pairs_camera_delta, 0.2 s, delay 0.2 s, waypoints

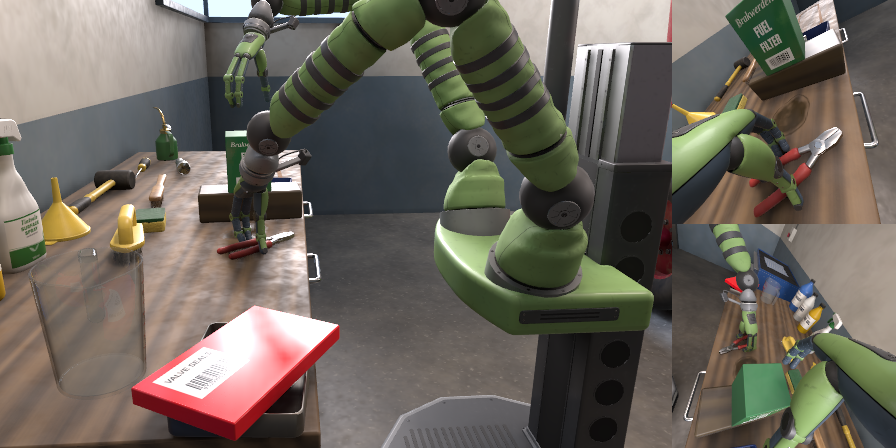R -198 -295 1316, 0 96 29, -40 26 -88, 118, tips 15 -27 141, 23 109 144, 6 110 144. L -162 37 1113, 2 96 26, 59 20 -78, 59, tips 15 -7 146, 23 -83 143, 6 -78 144. Camera 374, 0 -96 -29

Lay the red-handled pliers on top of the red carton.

R: position x=+0 y=+0 z=+0 rotation rx=+0.0 ry=-0.3 rz=+0.0 thumb thumb_x=+0 thumb_y=+0 thumb_z=+0 index index_x=+0 index_y=+0 index_z=+0 middle middle_x=+0 middle_y=+0 middle_z=+0 | L: position x=+2 y=+4 z=-1 rotation rx=-0.7 ry=+0.3 rz=-0.5 grip=-8 thumb thumb_x=+0 thumb_y=-5 thumb_z=+0 index index_x=+0 index_y=+7 index_z=+0 middle middle_x=-1 middle_y=-1 middle_z=+0
